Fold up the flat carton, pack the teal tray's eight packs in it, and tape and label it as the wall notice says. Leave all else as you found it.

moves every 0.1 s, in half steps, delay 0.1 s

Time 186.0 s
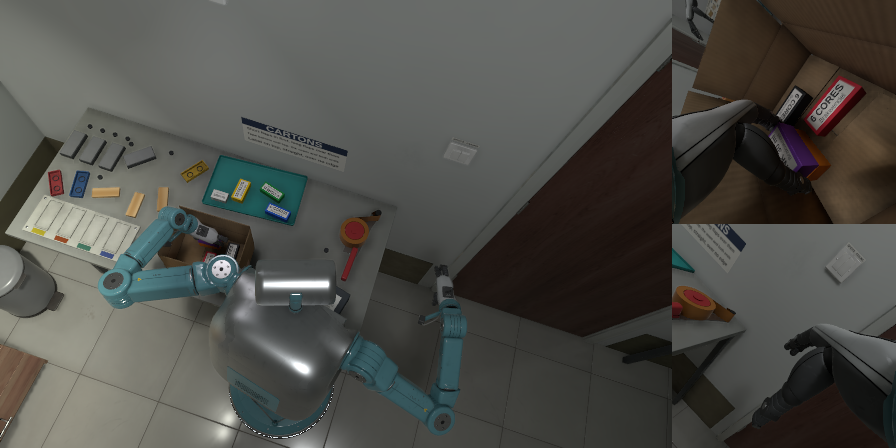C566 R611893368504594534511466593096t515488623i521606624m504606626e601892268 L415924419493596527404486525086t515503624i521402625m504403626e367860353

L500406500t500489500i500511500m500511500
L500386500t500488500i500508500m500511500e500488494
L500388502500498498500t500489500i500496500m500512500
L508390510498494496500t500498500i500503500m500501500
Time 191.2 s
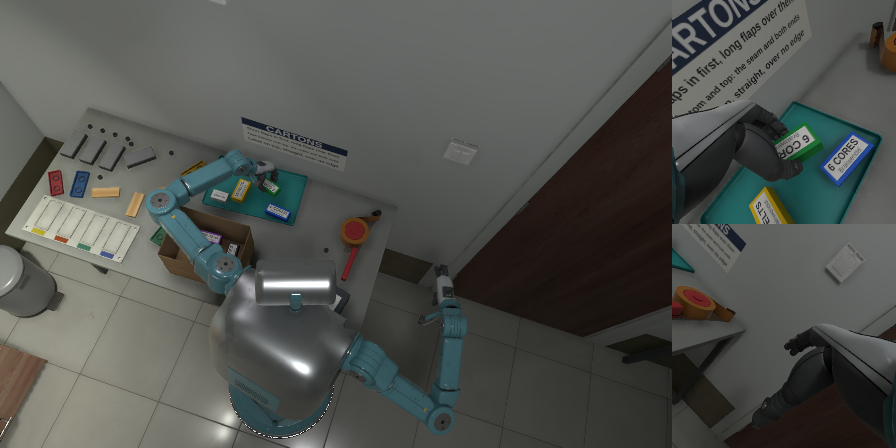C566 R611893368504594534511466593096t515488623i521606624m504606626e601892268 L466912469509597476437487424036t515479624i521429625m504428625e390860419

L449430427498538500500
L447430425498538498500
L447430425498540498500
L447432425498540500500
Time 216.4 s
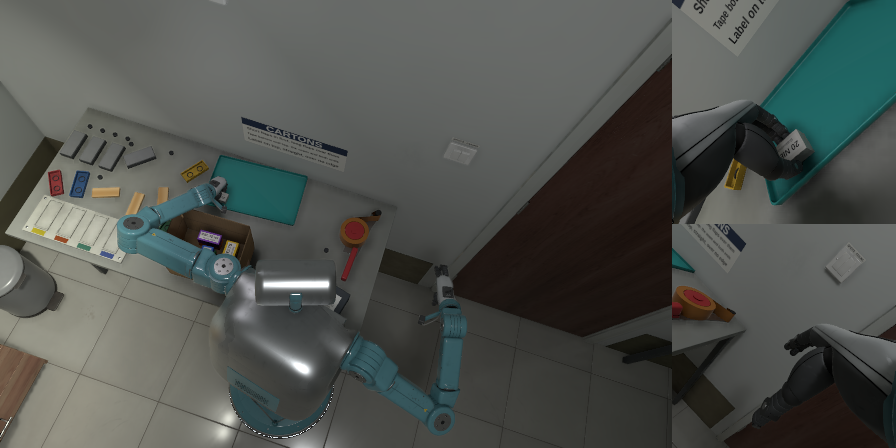C566 R611893368504594534511466593096t515488623i521606624m504606626e601892268 L420935469495600504470502405032t515480625i521433626m505432626e372855394

Lt501492499i499507499m500501499
Lt501486497i499509498m500501498
L500492500t501484496i499510497m500503498
L500454500t501485497
L500412496500504500500
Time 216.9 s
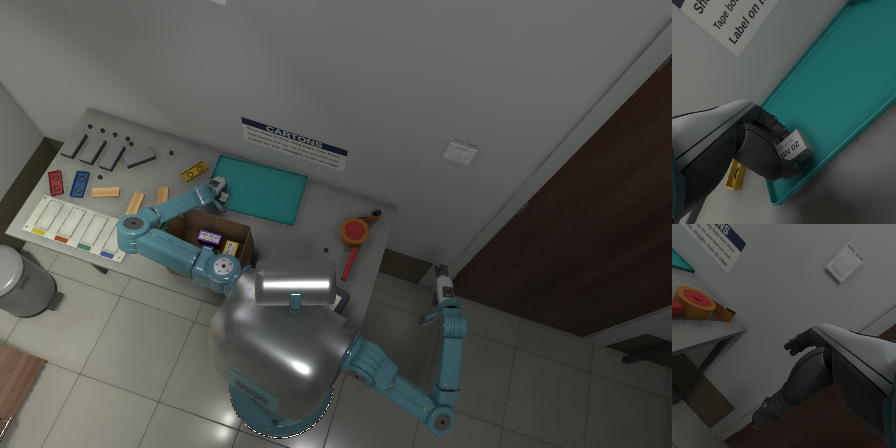C566 R611893368504594534511466593096t515488623i521606624m504606626e601892268 L420935469495600504470502405030t514479624i521434626m505432625e372855394

L506394484500514500500e485490458
L514400472500524500500t502487497e485494456
L521416464500532500500e489494462
L523432458500538500500e491494466
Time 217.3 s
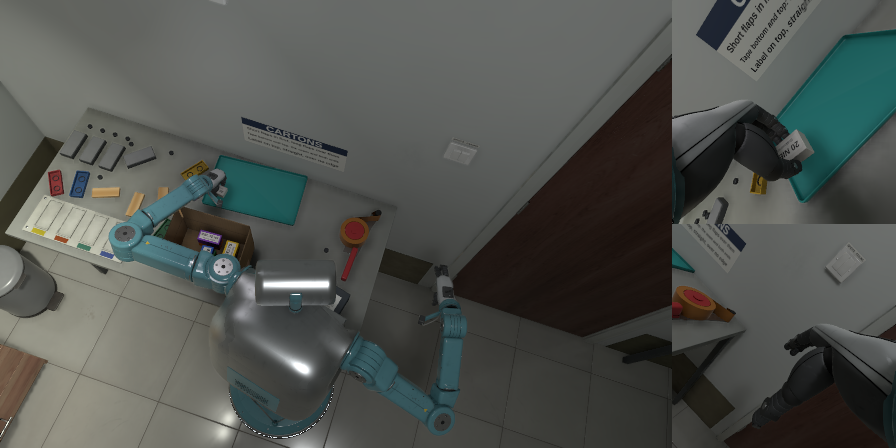C566 R611893368504594534511466593096t515488623i521606624m504606626e601892268 L422915466495600504461502408030t514479624i521434626m505432625e369853386

L523444456500540500500
L523448456498540500500
L525448456498538500500
L525446456500538500500
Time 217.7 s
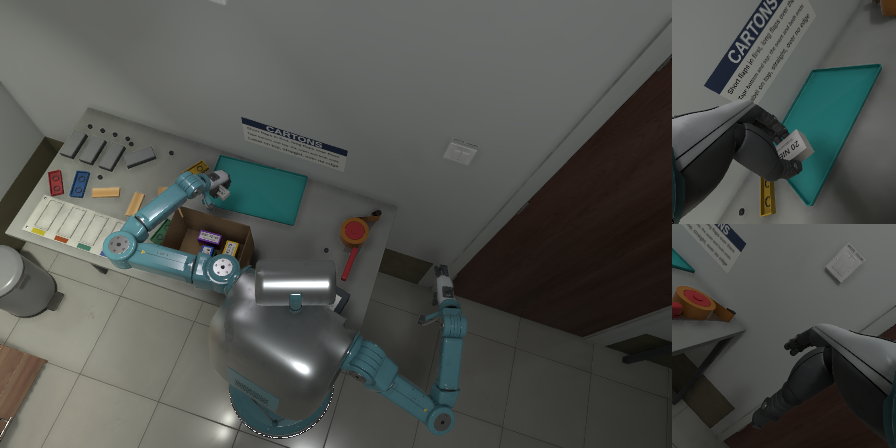C566 R611893368504594534511466593096t515488623i521606624m504606626e601892268 L426902457496600505437502422030t514479624i521434626m505433625e368852380

L523448456500540500500
L521450456498540500500
L519456452498538500500e500512498
L517462450500538500500
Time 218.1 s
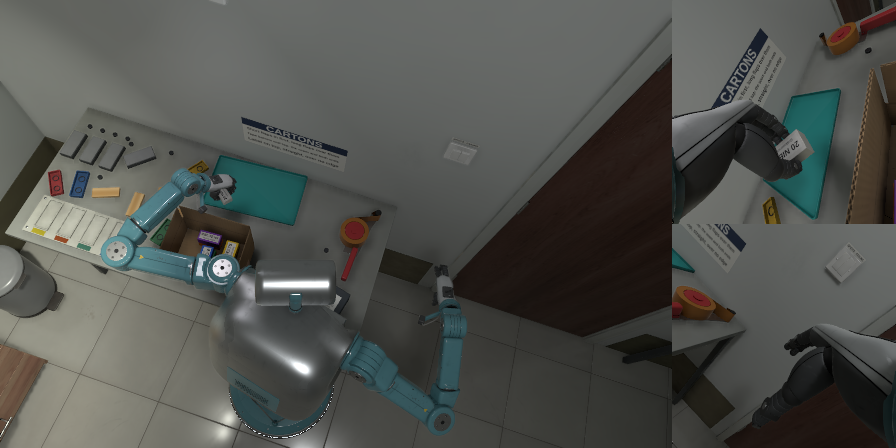C566 R611893368504594534511466593096t515488623i521606624m504606626e601892268 L432889446498600506415502447030t514479624i521434626m505433625e367853377

L513468446500538500500
L511474442498540500500
L505482438498540500500
L503488434498538500500
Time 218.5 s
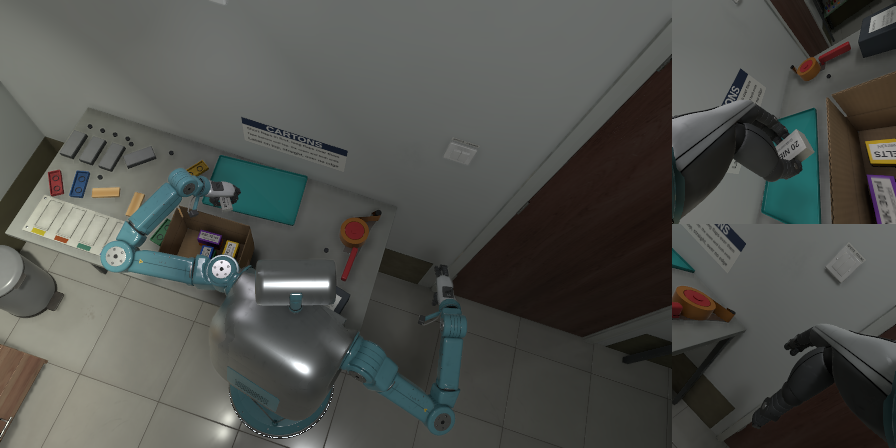C566 R611893368504594534511466593096t515488623i521606624m504606626e601892268 L435883436500600507405502469030t514479624i521434626m505433625e367854376

L499494430498538500500
L499498430500538500500e496518472
L497504430500538500500e498524474
L497514430498538500500e499520470
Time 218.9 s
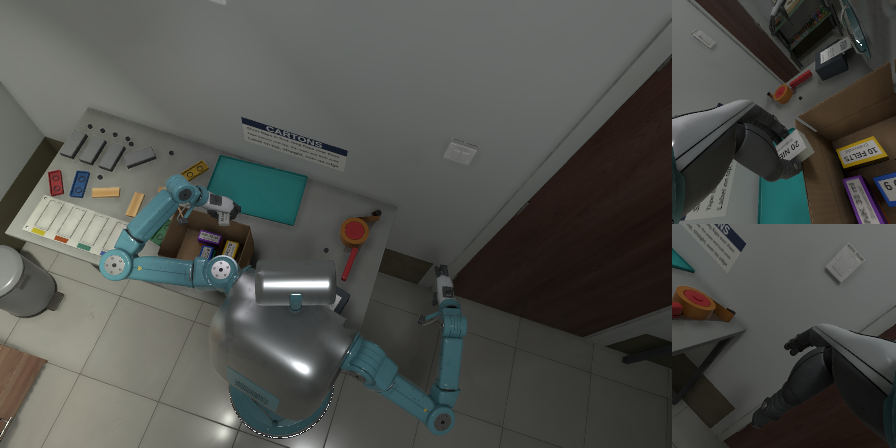C566 R611893368504594534511466593096t515488623i521606624m504606626e601892268 L435882419502600507400502501030t514479624i521434626m505433625e366858368

L497542436498534500500
L499572450498528500500
L498596472498516500500
L500608490e502510474
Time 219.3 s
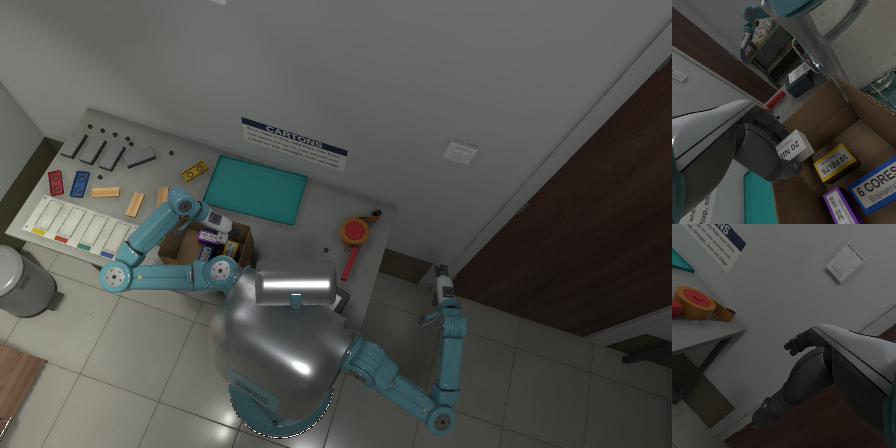C566 R611893368504594534511466593096t515488623i521606624m504606626e601892268 L434890408503600506403502522030t514479624i521434626m505433625e366861362

L500610498e502510484
L500604500e502508496
L500582500
L500552500t501490499i500508498m500502500
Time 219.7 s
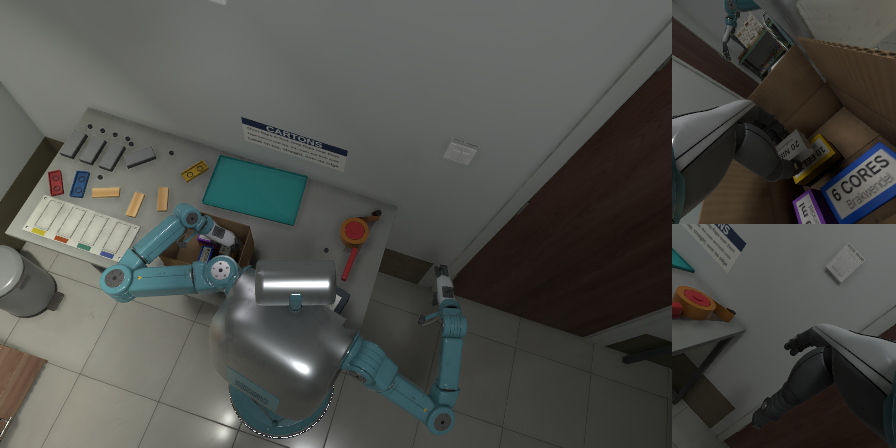C566 R611893368504594534511466593096t515488623i521606624m504606626e601892268 L434913406503600505403502525030t514479624i521434626m505433625e367863358

L498524500t500497500i500503500m500501500
Lt500501500i500499500m500499500
L500500500t500501500i500499500
Lt500501500i500498500m500498500
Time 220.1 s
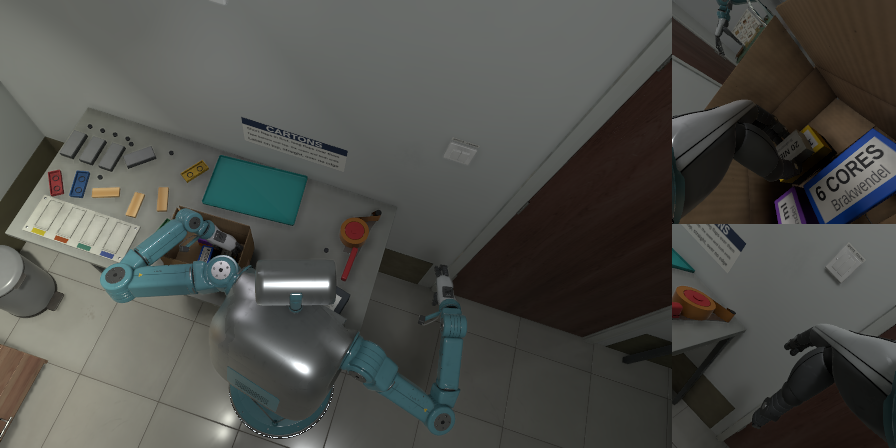C566 R611893368504594534511466593096t515488623i521606624m504606626e601892268 L434920406503600505403502524033t514480625i521433626m505432625e367863358

Lt500502500i500498500m500497500
Lt500504500i500494500m500495500
Lt501504500i500492499m500495500
Lt501501500i500494499
Lt501498500
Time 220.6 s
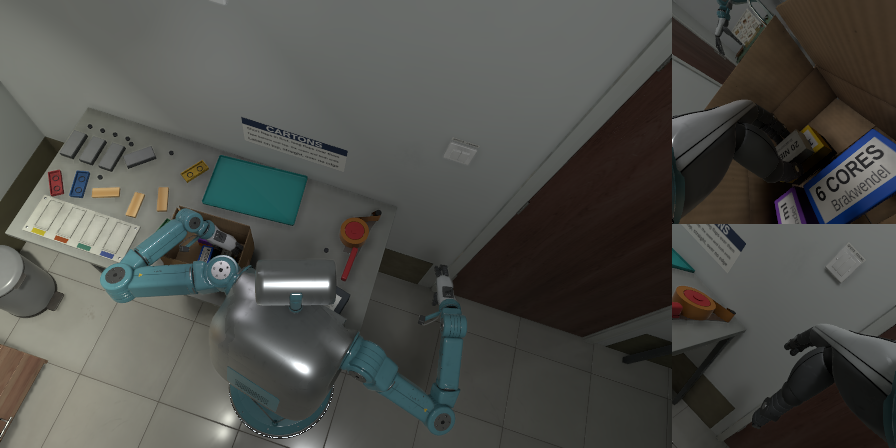C566 R611893368504594534511466593096t515488623i521606624m504606626e601892268 L434920406503600505403502524043t514484625i521426626m505426625e367863358

hold
hold
L500454500t500499500
L500406500e500498494
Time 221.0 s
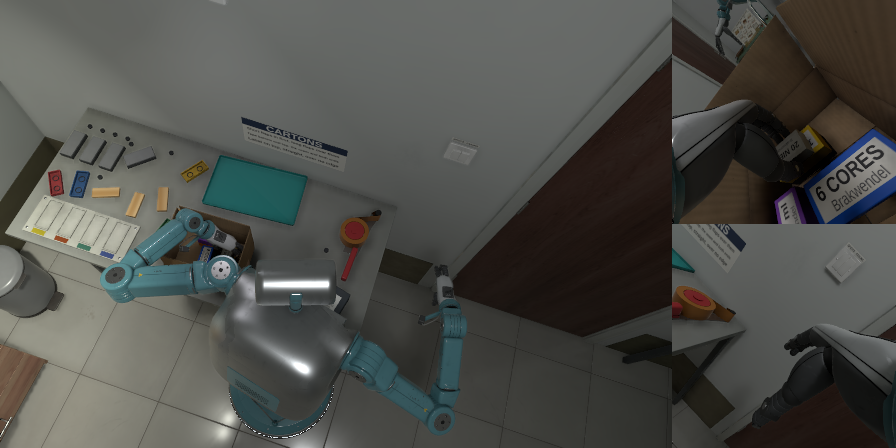C566 R611893368504594534511466593096t515488623i521606624m504606626e601892268 L434919407503600505403502524042t515482625i521424625m505425625e367863358

L500386498i500501500e500498502
L500386500e498496514
L500388500e498494526
L500394500e497494534
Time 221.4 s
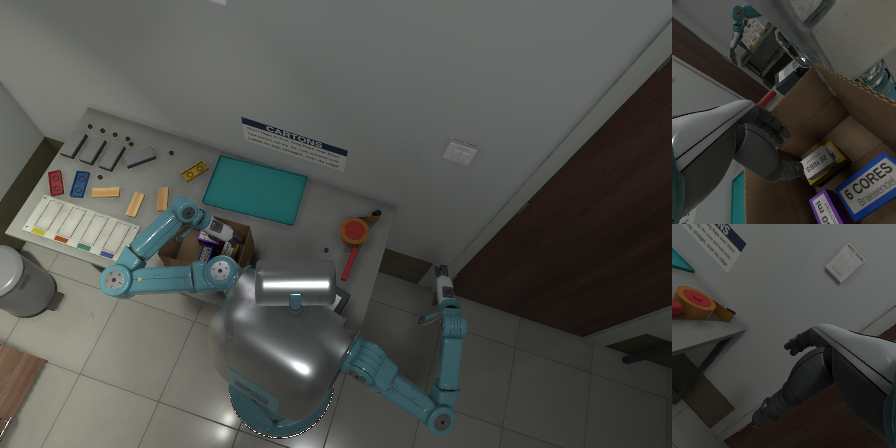C566 R611893368504594534511466593096t515488623i521606624m504606626e601892268 L434896406503600506403502524041t515482625i521425625m505425625e366862359

L500432500
L500474500
hold
hold
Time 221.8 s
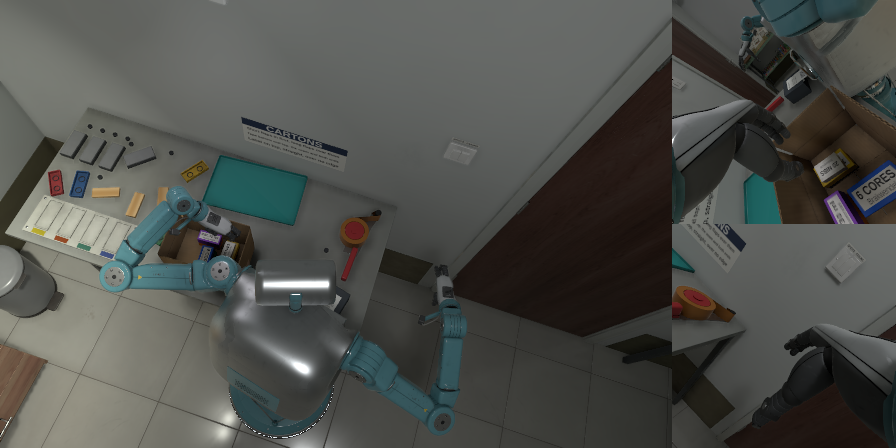C566 R611893368504594534511466593096t515488623i521606624m504606626e601892268 L434884406503600505403502524041t515482625i521425625m505425625e366861364

hold
hold
hold
L500502502
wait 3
B498501500
B493504500
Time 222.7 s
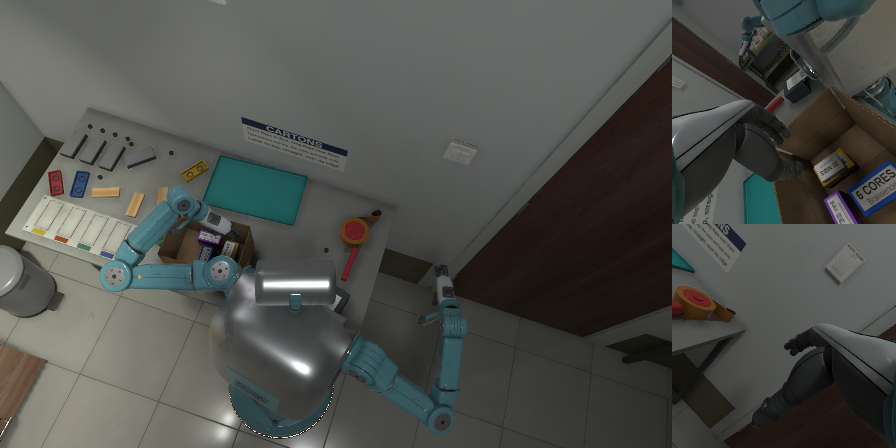C566 R611893368504594534511466593096t515488623i521606624m504606626e601892268 L434884407503600505403502524041t515482625i521425625m505425625e366861364

B486509501
B479514502
B472519502
B465523502
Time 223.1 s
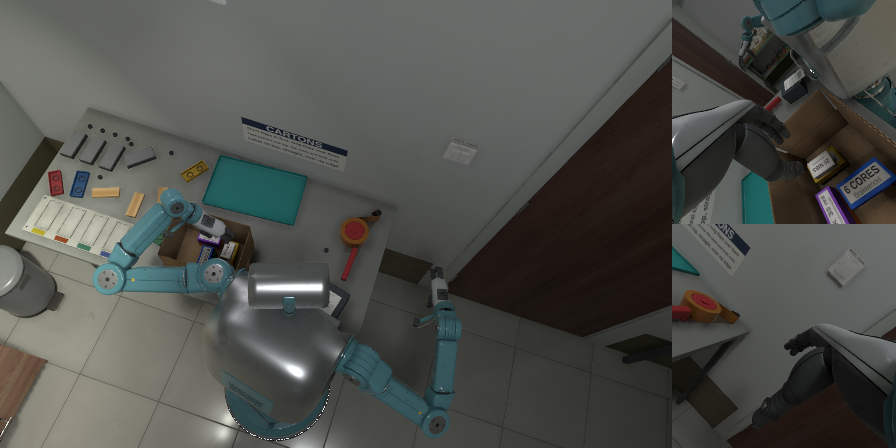C566 R604893365504594534511466593096t515488623i521606624m504606626e591892264 L426884403503600505403502524041t515482625i521425625m505425625e356861359

B459526503
B454529504
B451532504
L500500500 B448535504
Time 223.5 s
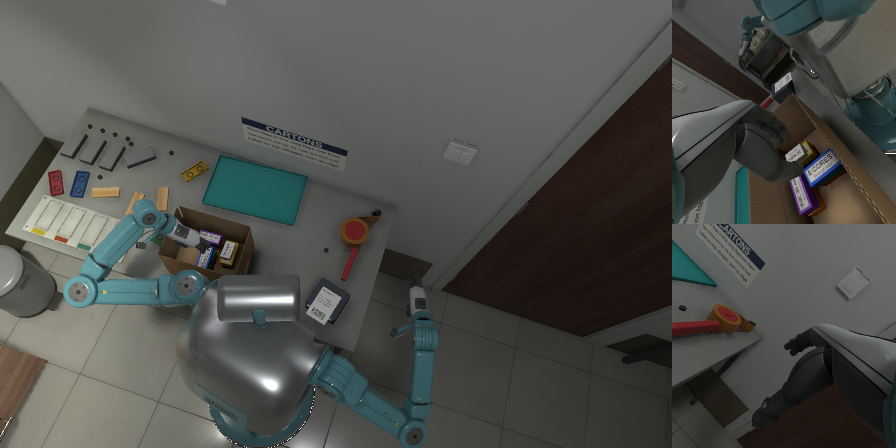C566 R586893357504594534510466594096t515488623i521606624m504606626e577892257 L408884394503600505403502523041t515482625i521425625m505425625e341861351

B445536504
B443537504
B442537504
B443537504
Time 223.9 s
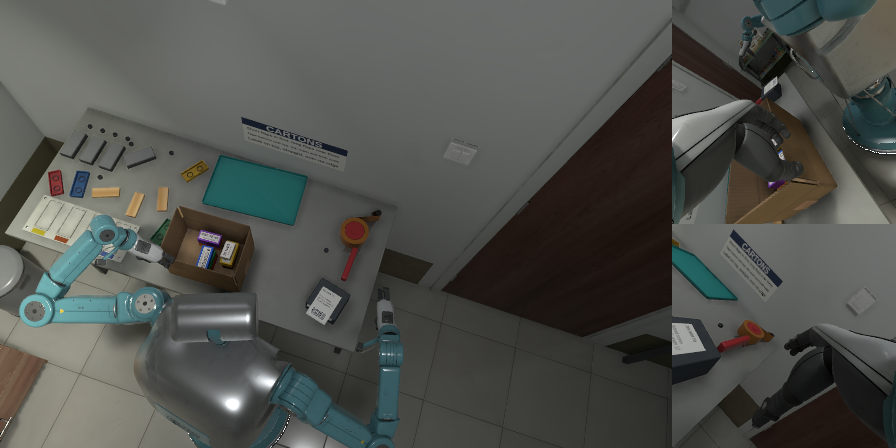C566 R559893346503594534509466594096t515488623i521606624m504606626e551892246 L381884381503600505402502522041t515482625i521425625m505425625e314860336

B445536504
B447534504
B450532503
B454530503
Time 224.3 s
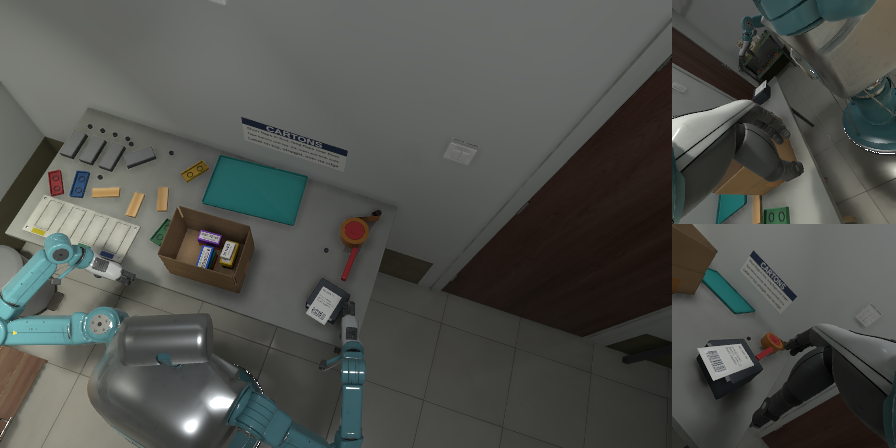C566 R532893334503594534507466594096t515488623i521606624m504606626e525892234 L354884367503600505402502521041t515482625i521425625m505425625e287861322

B459527503
B465523503
B472519502
B478514501
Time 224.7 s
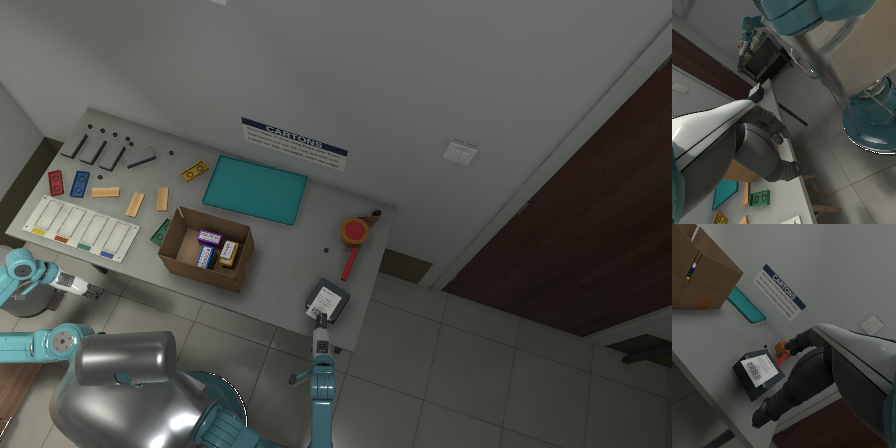C566 R511893325503594534507466594096t515488623i521606624m504606626e506892225 L333884356503600505402502520041t515482625i521425625m505425625e267861310

B485509501
B492505501
hold
hold
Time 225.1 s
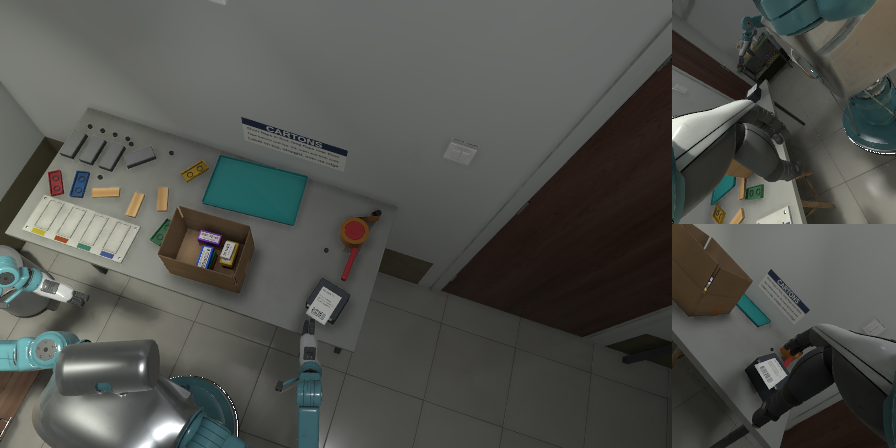C566 R504893321503594534506466594096t515488623i521606624m504606626e498892221 L325884351503600506402502520041t515482625i521425625m505425625e259861306

hold
hold
hold
Lt500502500i500497500m500499500
Lt500514501i500482499m499490500
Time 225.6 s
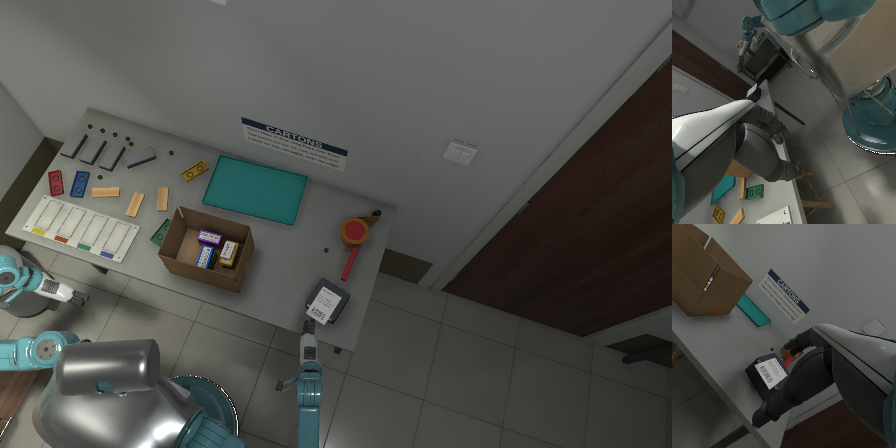C566 R504893322503594534506466594096t515488623i521606624m504606626e498892221 L325884352503600505402502520041t515482625i521425625m505425625e259861306

Lt500533497i500465494m499474498
Lt500546486i500457487m500457489
Lt499539483i500464484m500459486
Lt499525484i500478487
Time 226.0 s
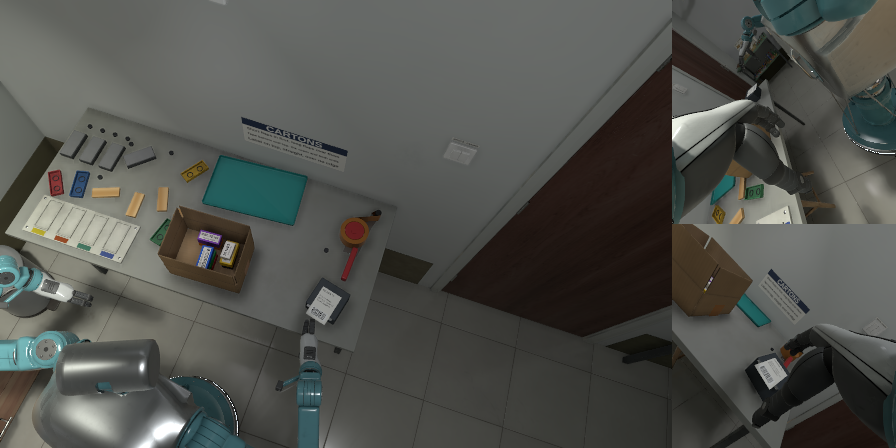C566 R504893322503594534506466594096t515488623i521606624m504606626e498892221 L325884352503600505402502520096t515511623i521393620m504400623e259861306

Lt500510491i500489492m500486492
Lt501504496m500492495
hold
R489500517498492498500t500505502i500491502m500494500 L511504519m500498498
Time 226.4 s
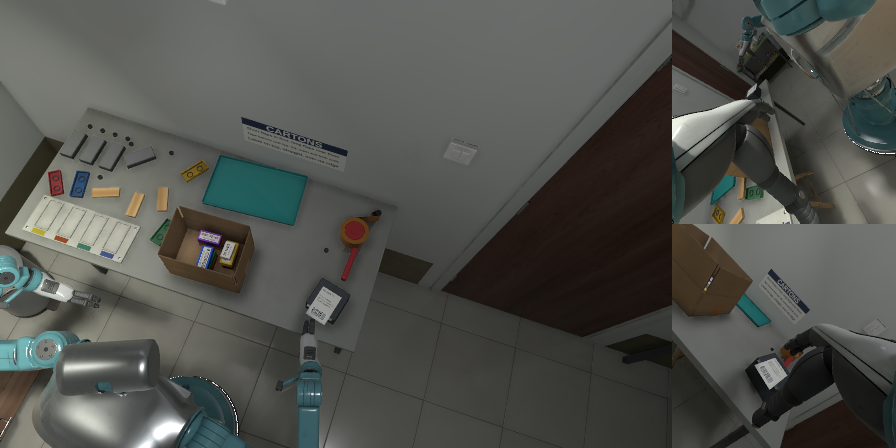C566 R504893322503594534506466594096t515488623i521606624m504606626e498892221 L325884352503600505402502520096t515535607i521371607m504372610e259861306

R471502550492480493500t500511502i500486502m500489500 L528512554502498502500
R461504572489472491500t500511501i500486501m500489500e554448564 L541518581502496504500
R461506574487472491500t500512500i500490499m500488500e540482589 L542520585502494502500
R459504573489472491500t500510500i500491500m500488500e523510608 L543520581504494502500
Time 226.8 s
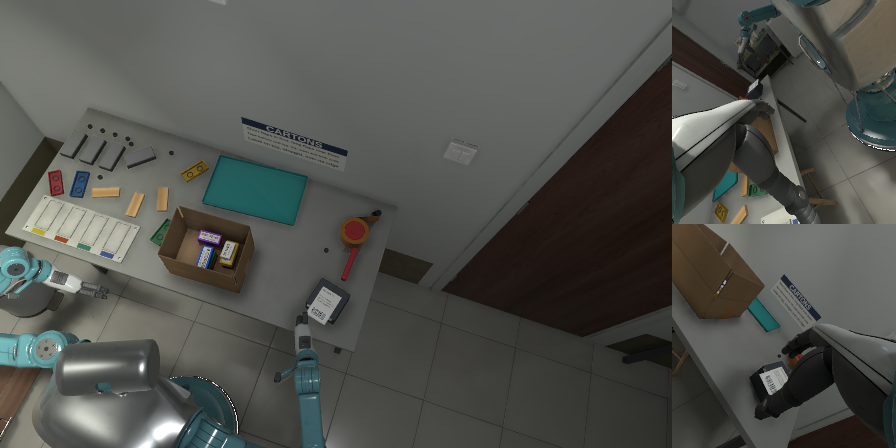C566 R499894330502596529493471595083t515497625i521593626m504597625e506885228 L330886361501600506402500518096t515536607i521370607m504370608e259857317

R455504575489470491500t500511500i500489500m500488500e510520621 L545520583504496502500
R453504579489468491500t500512500i500489500m500488500 L546518589504496502500
R453504581489468491500t500511500i500496500m500495500 L546520589504494502500
R453504579489468489500t500503500i500497500m500495500 L546520587504494502500
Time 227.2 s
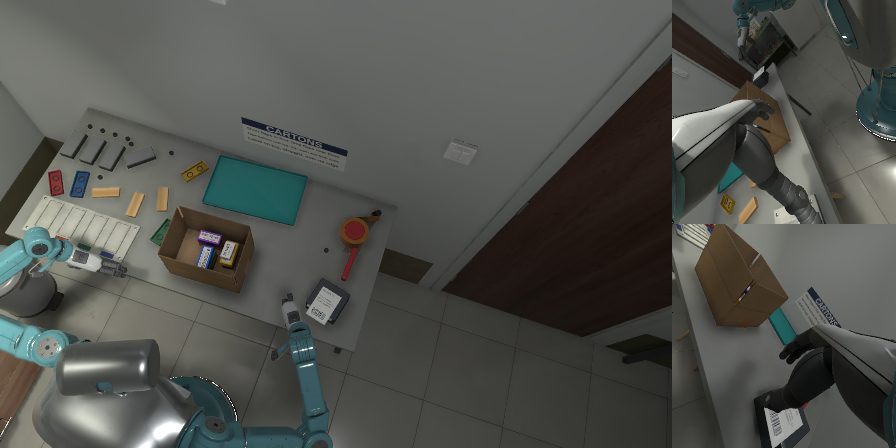C566 R488895348503598520468482593053t515512625i521579626m504581626e508888259 L341891382499600507401498514096t515536607i521370607m504370608e266854341

R453504577487468489500t500502500m500497500 L544520587504496502500
R453504577487468491500i500497500m500498500 L546520589504496502500
R453504577489468491500t500508499i500494499m500497499 L546520589504496504500
R455504577489470491500t500502500i500499500m500499500 L546518589504494504500
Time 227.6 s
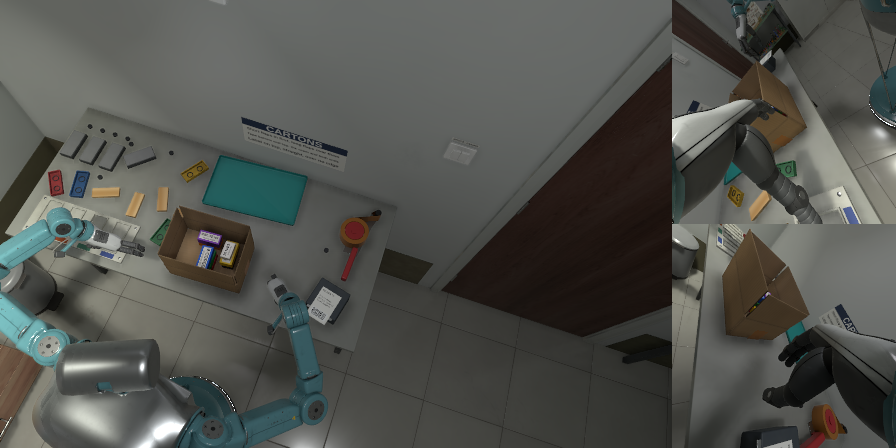C566 R480896362506599512448493585048t515515625i521577626m504578626e504886278 L349895398497600509401496512096t515536607i521370607m504370608e273854354

R455504577489470489500 L546518589504494502500e560496562
R453506579489468489500 L537516575504496502500
R453506579489468491500 L519508541
R460504563491474491500 L505502512
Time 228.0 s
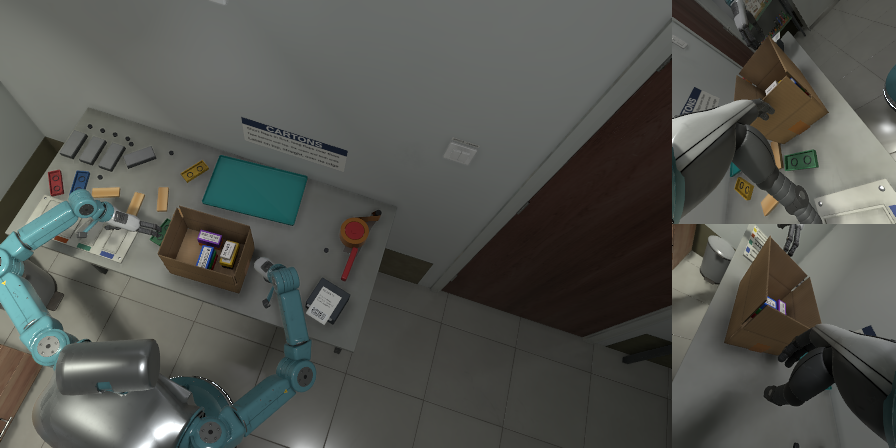C566 R470897379511599505430505571044t515517625i521576626m504577625e494879299 L358899416494599510401493508096t515536607i521370607m504370608e286854367

R478500533
R495500510500498498500
R502502500500500500500
hold
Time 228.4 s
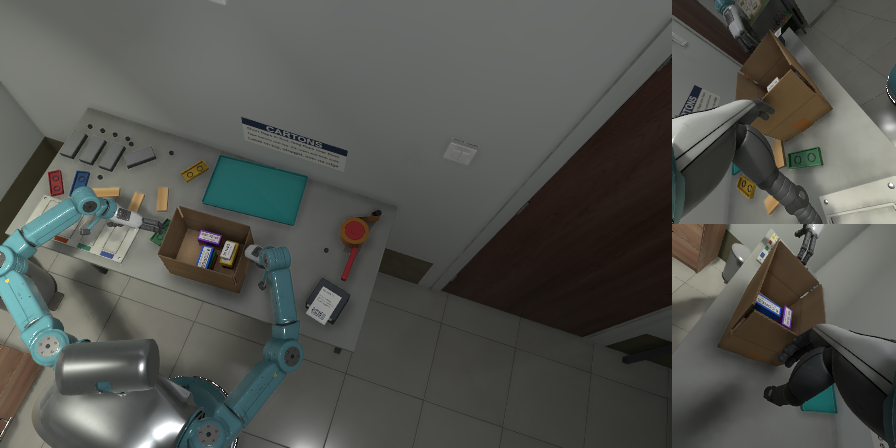C566 R465897387515599502422511562044t515517625i521576626m504577626e486873309 L359899417494599511401493508096t515536607i521370607m504370608e287854368

R500500500
R492500503 L508500497
R469498510 L531500490
R447498517 L549504485
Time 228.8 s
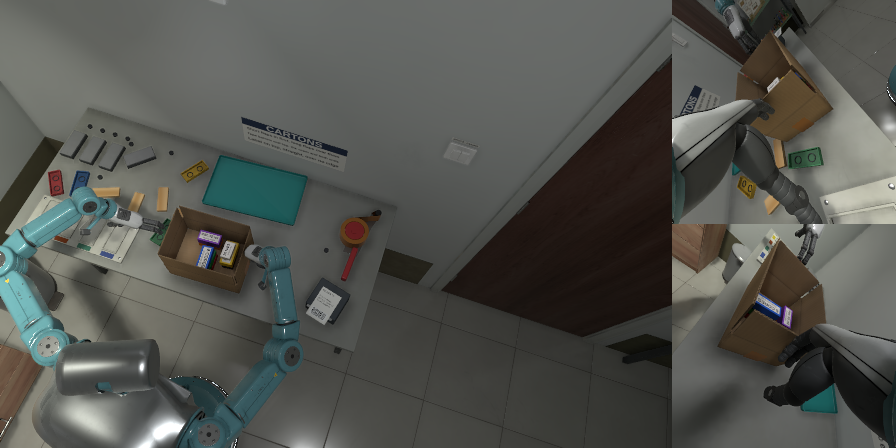C566 R464897387515599502422511562044t515517625i521576626m504577626e486873309 L360899417494599511401493508096t515536607i521370607m504370608e287854368

R437502520 L557508484
R437508520 L557514484
R439518518m500502500 L555524484
R443530516m500503500 L549536483500500500500
